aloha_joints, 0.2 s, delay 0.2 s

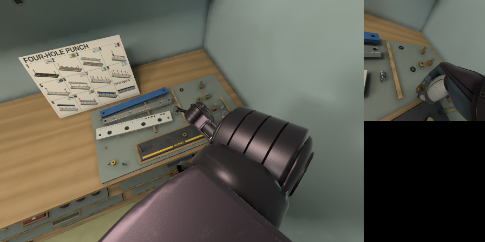R joints -20 18 15 111 -12 -75 77, 320 -396 66, 16 2 -99, 22 -97 2, 7, tips 13 26 104, 13 53 105, 6 38 53, -8 35 47, -18 35 43. Torso joints 814. Base. Head -48 60. Camera 93 -53 718, 33 -37 -87, -75 -67 0
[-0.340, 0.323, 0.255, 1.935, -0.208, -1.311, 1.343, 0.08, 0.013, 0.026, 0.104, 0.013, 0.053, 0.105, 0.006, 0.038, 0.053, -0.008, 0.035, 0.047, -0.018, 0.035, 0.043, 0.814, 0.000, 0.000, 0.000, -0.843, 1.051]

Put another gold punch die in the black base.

[-0.405, 0.278, 0.028, 2.090, -0.305, -1.286, 1.265, 0.00, 0.015, 0.039, 0.100, 0.015, 0.039, 0.101, 0.006, 0.037, 0.053, -0.008, 0.036, 0.047, -0.018, 0.034, 0.043, 0.815, 0.000, 0.000, 0.000, -0.841, 1.050]
